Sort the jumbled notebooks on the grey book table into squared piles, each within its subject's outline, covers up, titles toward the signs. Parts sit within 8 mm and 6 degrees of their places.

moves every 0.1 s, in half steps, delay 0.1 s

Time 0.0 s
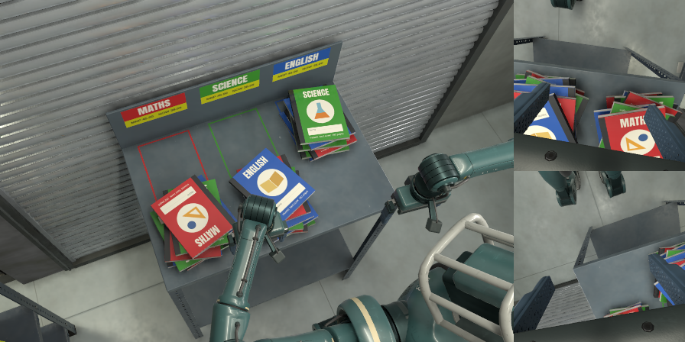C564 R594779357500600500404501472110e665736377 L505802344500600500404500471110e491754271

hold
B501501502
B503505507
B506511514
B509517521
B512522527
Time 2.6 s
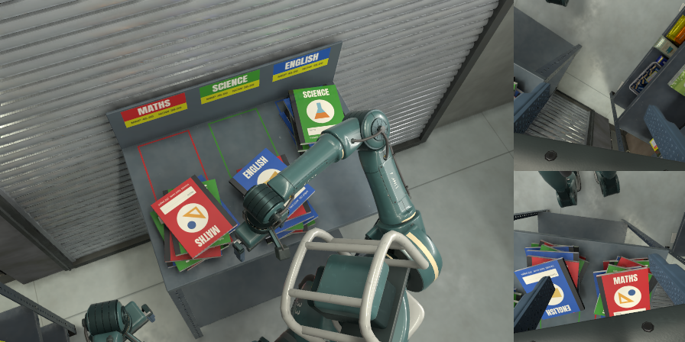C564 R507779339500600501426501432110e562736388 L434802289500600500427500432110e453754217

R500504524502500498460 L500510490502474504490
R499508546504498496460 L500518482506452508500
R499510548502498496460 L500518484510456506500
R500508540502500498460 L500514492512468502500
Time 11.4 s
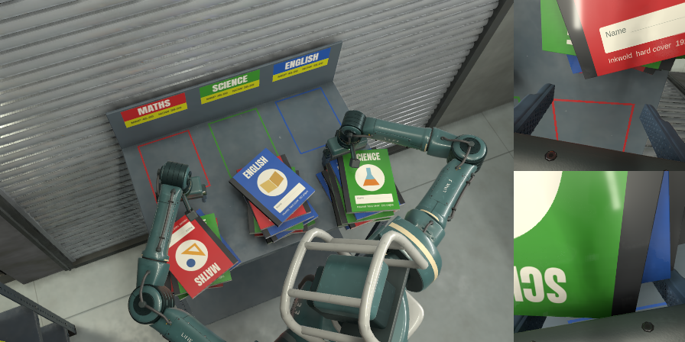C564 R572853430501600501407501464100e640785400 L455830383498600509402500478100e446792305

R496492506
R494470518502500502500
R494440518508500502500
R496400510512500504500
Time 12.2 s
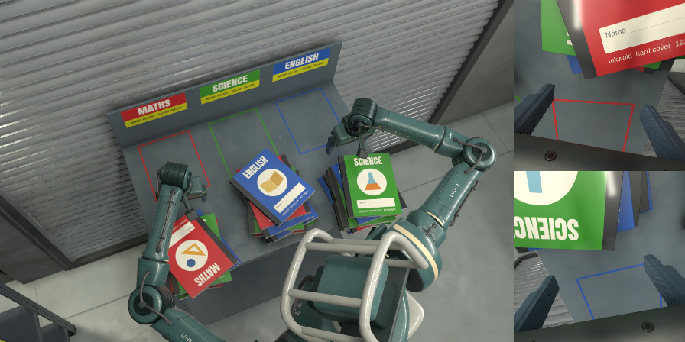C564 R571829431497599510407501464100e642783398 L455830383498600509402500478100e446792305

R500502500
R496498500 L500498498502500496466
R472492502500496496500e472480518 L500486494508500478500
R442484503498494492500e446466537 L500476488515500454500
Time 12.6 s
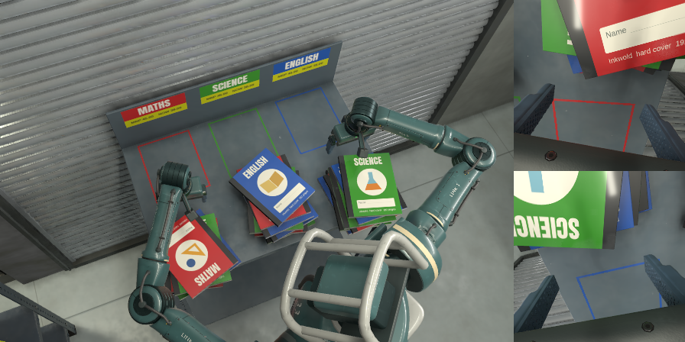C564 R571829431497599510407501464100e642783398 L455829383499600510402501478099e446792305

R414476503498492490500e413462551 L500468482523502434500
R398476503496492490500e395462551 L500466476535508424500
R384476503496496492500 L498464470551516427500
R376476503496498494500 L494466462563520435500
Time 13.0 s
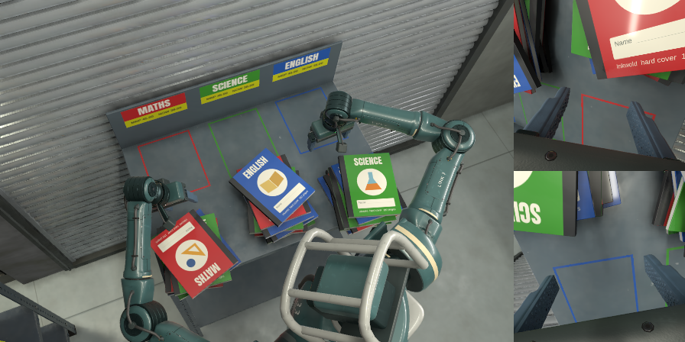C564 R554825432503600508409506459100e625776408 L455823379541587526413546485066e441800295

R372482501496502498500 L491466456577522451500
R374490501496506502500 L487468450586520471500e507580408
R380502501496508506500 L485472446592512497500
R388514499494508508500 L481476442594504521500
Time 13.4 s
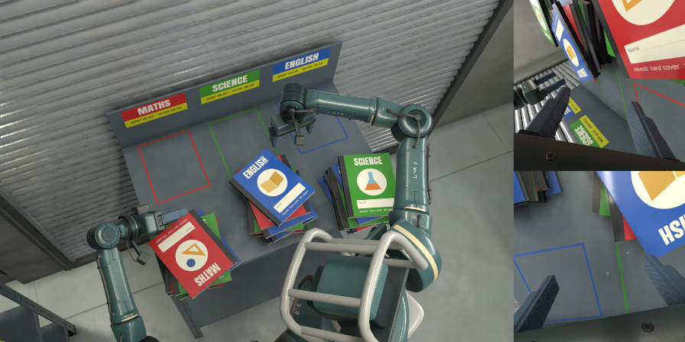C564 R528821432506600505409508460100e598770414 L453816370573544552436570531066e440817276

R408534499494508508500 L477484442588494543500
R430554501496508508500 L475488442579484561500
R462586502 L471492442565478577500
R488610502500502502500 L467496442553472589500e529512394
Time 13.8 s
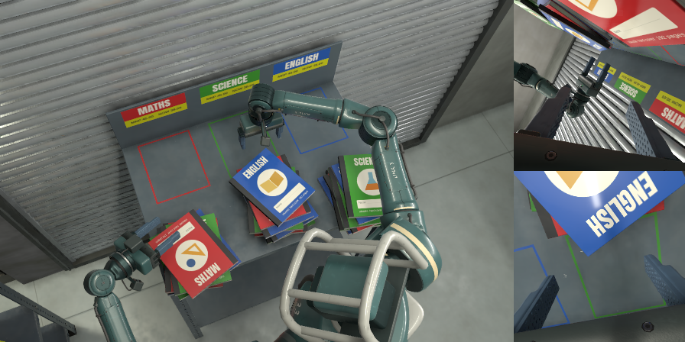C564 R507827432502600500406502465100e579773413 L448812357562521576422518559066e445830255

R500606502 L465502448537468594500
R502588502e494532502 L463504450523466598500
R500558500 L461506452509466596500
R502532496 L459510454499466590500
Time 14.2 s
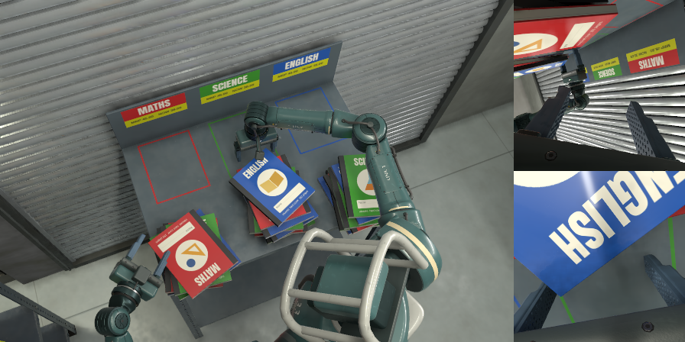C564 R505849432501600500406501466100e576782413 L440811345525527593424446536066e452830232

R508514480 L461512456489468578500e519468438
R514504460 L460512458481468568500e514478458
R519498440 L462512460475468554500e510490478
R525498426 L462514462476466544500e506498490
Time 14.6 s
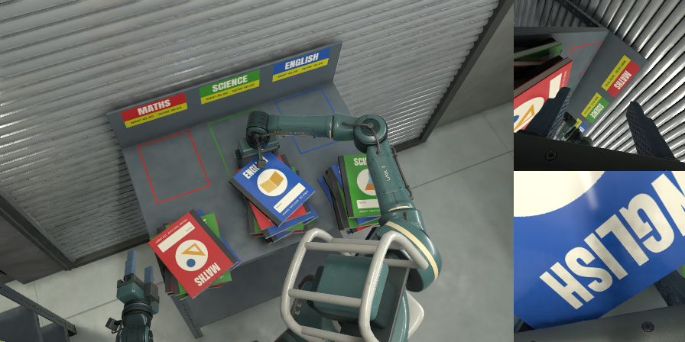C564 R507853428501600500406501466100e579783414 L432814336484536592461412528066e456824218

R527500420 L468512466478468530500
R527500418 L476508472482472518500
R523500430 L486502482490482510500
R517500448
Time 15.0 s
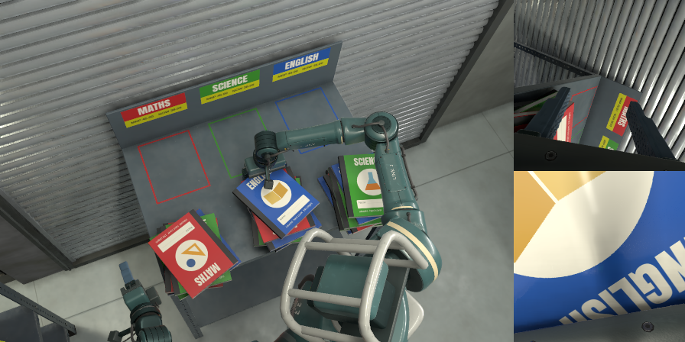C564 R512853411500600501406501466100e585782415 L425816328455543578476410536066e456823217

R506498478
R498492502500500500500
R494464516504500502500
R494432518506500502500
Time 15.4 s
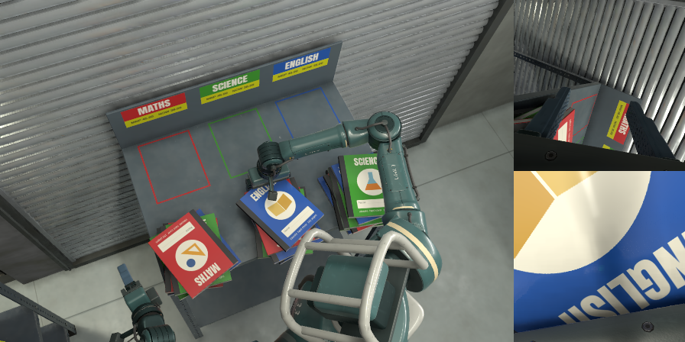C564 R514852405500600501406501466100e586781415 L425816327452543576477410536066e456823217

R496396512512500504500e508446494
R498384504514500504500
R500422500510500504500
R500474500
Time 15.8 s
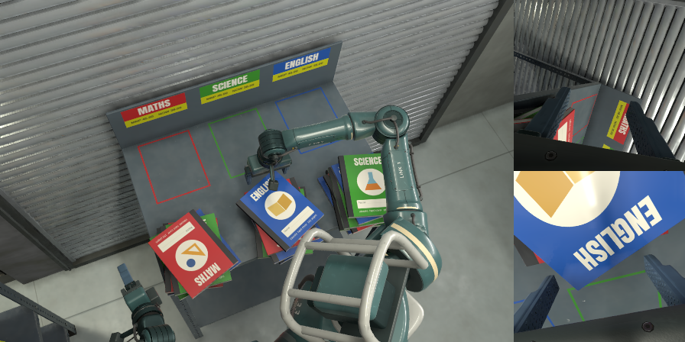C564 R513833408498600508406501466100e588772414 L425816327452543576477410536066e456823217

hold
hold
R500500498
R500492500e500490500 L500492500e502494500
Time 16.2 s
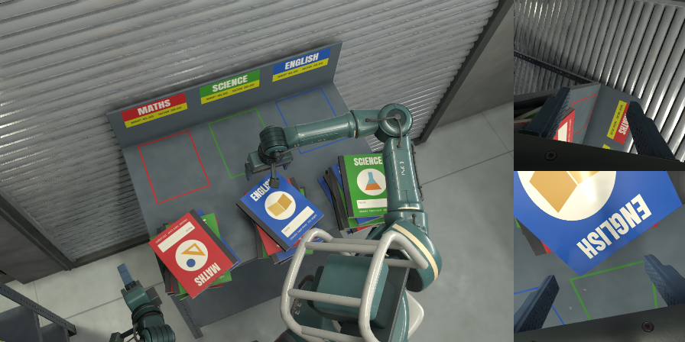C564 R513829408497599510406500467100e589770414 L425816327452543576477410536066e456823217

R500478500e500476500 L500478500e502480500
R500464500e500464500 L500462500e500464500
R500452500e500456500 L500450500e496454500
R500446500e500452500 L500446500e494450502
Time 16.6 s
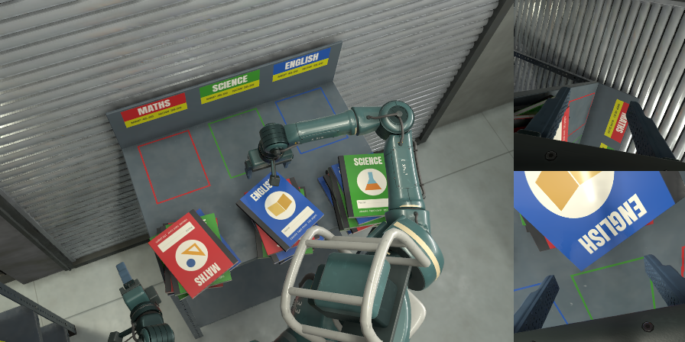C564 R513825408497599510406500466100e589766414 L425811327452543576477410536066e456819218

R500450500e500454500 L500450500e496452500
R500458500e500458500 L500458500e500458500
R500460500e500460500 L500460500e502460500
R500460500e500458500 L500460500e502460498
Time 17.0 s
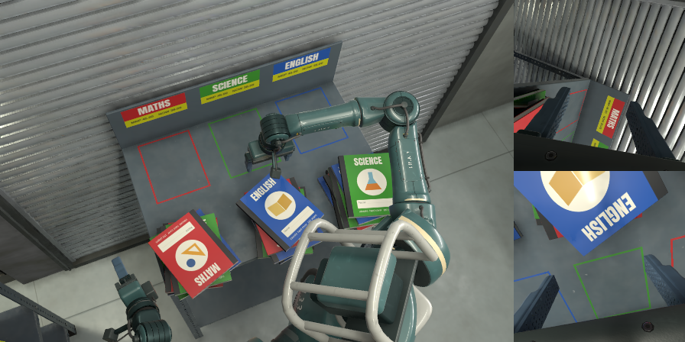C564 R513814408497599510406500466100e589756413 L425800327452543576477410537066e455808218

R500458500e500456500 L500458500e500458498
R500460500e500460500 L500460500e500460500
R500468500e500464500 L500468500e504466498
R500482500e500474502 L500484500e508478498
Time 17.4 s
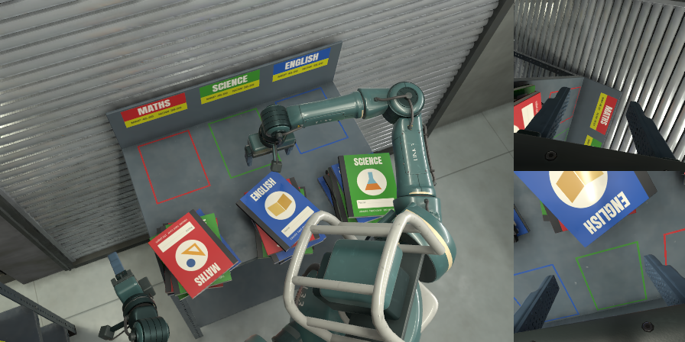C564 R513805408497599510406500466100e589747413 L425791327452543576477410536066e455799218

L500496500
hold
hold
hold
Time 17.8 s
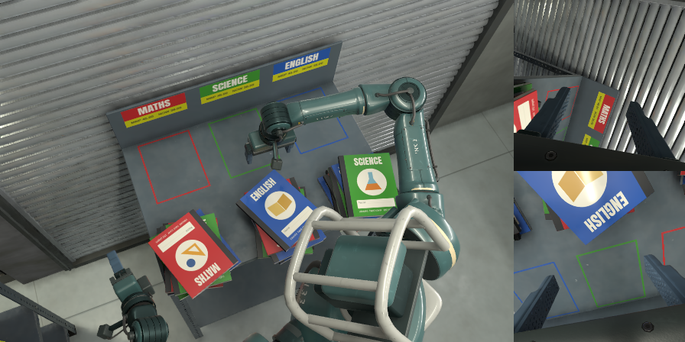C564 R513803408497599510406500466100e589743414 L425789327452543576477410536066e456797217

hold
B498500495
B494501482
B489502465
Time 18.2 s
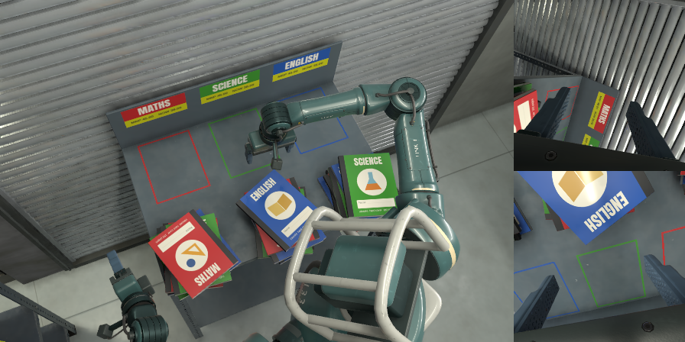C564 R514803408497599510406500467100e589743413 L425789328452543576477410537066e456797218

B485504450
B481505439
B479506433
B480505434
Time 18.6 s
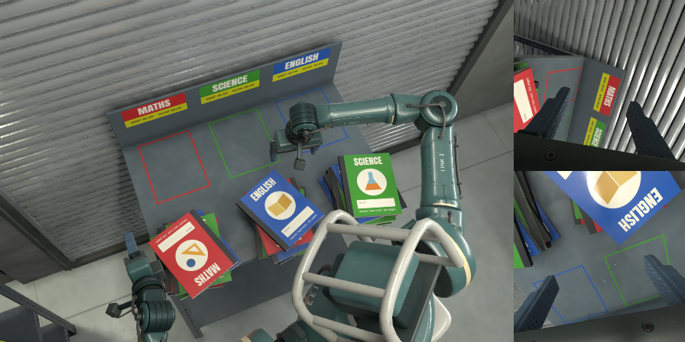C564 R533803408498599510402500480100e609743403 L434789341463543582482410540066e450797227

R500500500 B482505439
B485504449
B489503463
B494501481
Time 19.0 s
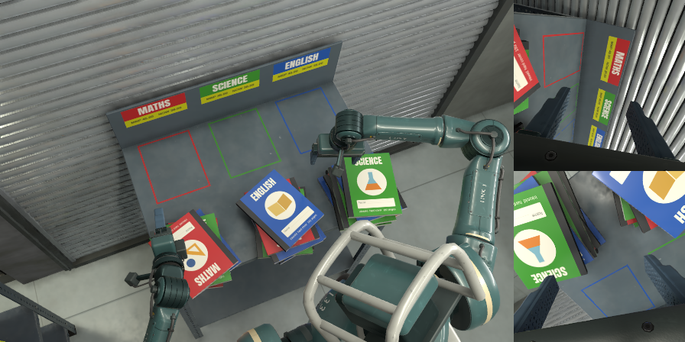C564 R559803403500599510400500498100e632743384 L449789355478543587490410542066e444797241

hold
hold
hold
hold
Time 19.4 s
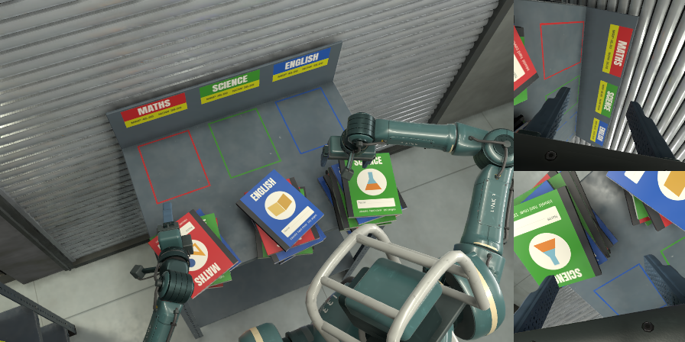C564 R563803402500599510400500502100e636743380 L452789357481543588491410542066e443797243

R500500498498500502466 L498502500500498502500
R492502496486502518500 L488514498494486508500
R484504492472506536500 L478526494490470516500
R478506486459510552500 L474534488490460528500
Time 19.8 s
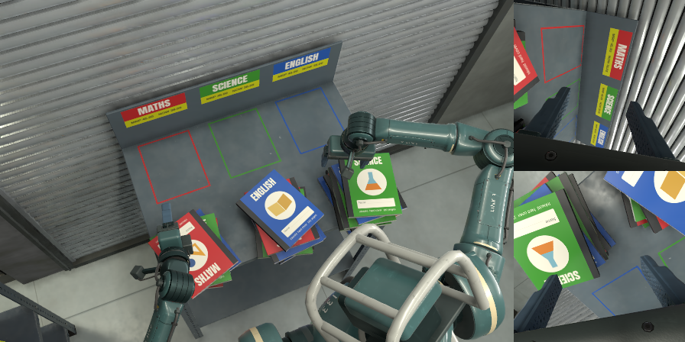C564 R562803401495600506400495502088e638745380 L451791357477544587491410544066e443797244

R472506482451514563500 L472540480492456538500
R468506480447520573500 L474540468497458548500
R466506480443526577500e562574467 L481536456503464554500
R464504478441532575500e550574467 L493530444509478558500
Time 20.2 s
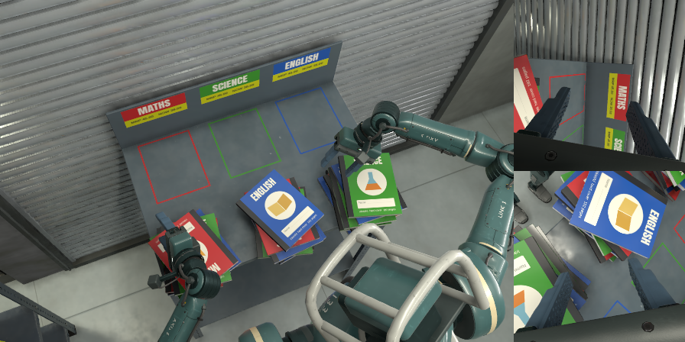C564 R556804397452584477413456521066e650758376 L445799353441537572502412547066e446805250

R464504478437540573500e544578463 L503524438511492560500
R462506476433548565500 L515520436513514558500
R464506476429550555500 L523514442513534550500
R464506476423550545500 L531514454512552534500
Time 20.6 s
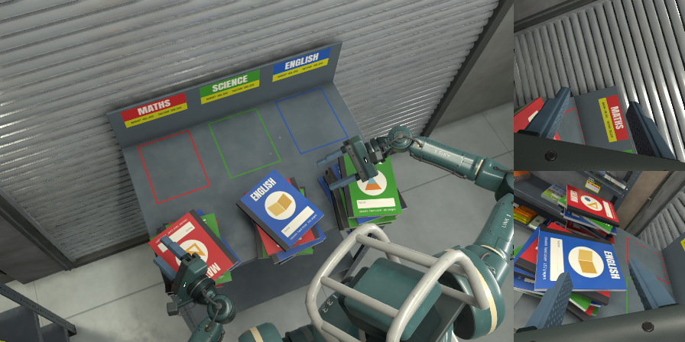C564 R549805392410533471456439566066e660774369 L446805340429503570536416540066e449801235

R466508478422548535500 L534514468508562518500
R470510482428540525500 L534514488500564500500
R474510482432532517500e500542476 L530510500492560486500e449336601
R476508484432528511500e496558462 L526508508486556478500
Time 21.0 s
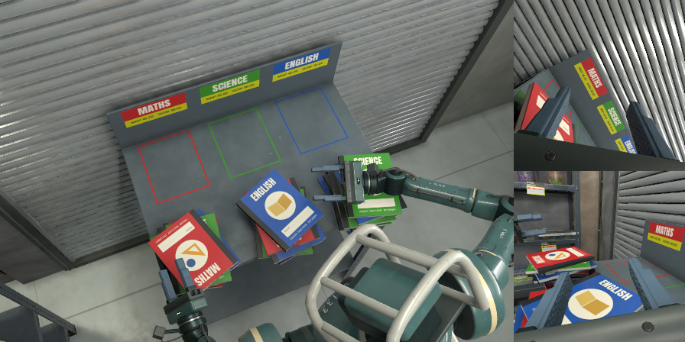C564 R541807388400497497498480598066e663791359 L453808332466490593560421514066e436765237

R474510482424528507500e491582444 L526510518474554468500
R472512478412528507500 L532518528461552456500
R472514478406524503500 L532522542453534449500e519410574
R474518478404520499500 L529528550451516449500e517442560
